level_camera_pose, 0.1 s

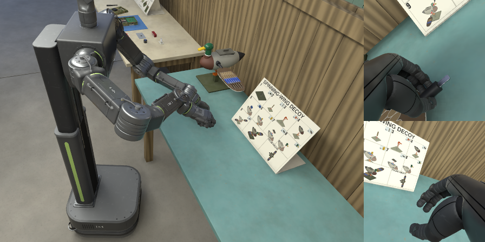R 167 827 897, 25 96 16, 96 -23 -15, 26, tips 13 20 105, 20 58 105, 6 58 106, -9 34 55, -18 33 49. L 199 1055 1203, 2 100 -8, -90 -2 -44, 11, tips 13 -28 104, 20 -52 105, 6 -52 105, -8 -34 48, -18 -34 44. Base. Camera 1888, 5 67 74, 100 -8 0
R542707474525596516596477485026t500500500i500500500m500500500r500500500l500500500 L550764551502600492410498456011t500500500i500500500m500500500r500500500l500500500 B500500500

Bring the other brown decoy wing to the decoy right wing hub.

Rl500500499 L549756551502600492410498457000t501489496i499506498m499505498r500499499
